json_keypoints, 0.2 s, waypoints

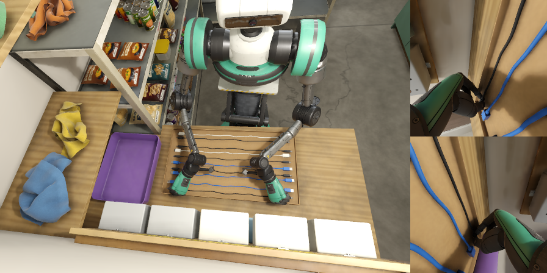R 562 -277 18, 8 -70 -71, 99 11 0, 0, tips 14 37 124, 16 57 126, 6 44 68, -10 40 60, -21 39 54. L 510 230 17, -7 70 -71, -99 -10 -1, 0, tips 14 -36 124, 16 -57 126, 6 -44 67, -10 -40 59, -21 -39 54. Base. Camera 699 50 1034, -38 -21 -90, -20 97 -14
{"right": {"points": [552.6, -192.2, 102.3, 552.5, -277.8, 17.7, 572.3, -275.5, 17.7], "thumb": [13.9, 36.5, 124.1], "index": [16.3, 57.1, 125.9], "middle": [6.2, 44.0, 67.9], "ring": [-9.7, 39.8, 60.2], "little": [-20.9, 39.2, 54.3]}, "left": {"points": [517.8, 145.8, 102.9, 500.0, 228.5, 17.2, 519.9, 230.5, 17.4], "thumb": [14.3, -35.6, 124.3], "index": [16.0, -56.6, 125.7], "middle": [6.2, -44.2, 67.4], "ring": [-9.7, -40.1, 59.4], "little": [-21.0, -39.0, 53.9]}, "base": [0.0, 0.0, 0.000]}

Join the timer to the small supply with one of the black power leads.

{"right": {"points": [553.2, -192.2, 107.5, 552.5, -277.8, 22.9, 572.4, -275.6, 22.8], "thumb": [16.9, 44.0, 122.1], "index": [17.2, 49.6, 122.9], "middle": [6.2, 44.0, 64.9], "ring": [-9.8, 39.9, 58.7], "little": [-20.9, 39.7, 52.3]}, "left": {"points": [518.3, 145.8, 109.0, 500.1, 228.5, 23.4, 520.0, 230.5, 23.5], "thumb": [16.3, -44.1, 122.3], "index": [17.0, -49.1, 123.2], "middle": [6.2, -44.2, 64.5], "ring": [-9.8, -40.6, 57.7], "little": [-20.8, -39.5, 52.9]}}
